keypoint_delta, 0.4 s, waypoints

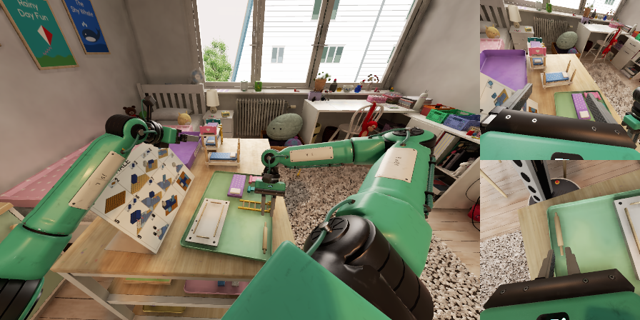R 105 510 406, -9 85 -52, -99 0 16, 22. L -217 262 560, 35 47 81, 92 0 -39, 110. Base. Head -45 34. Camera 582, 0 55 83, 100 0 0

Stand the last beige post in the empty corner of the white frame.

R497552490497499500507500499 L500500500 B500500500 E500500
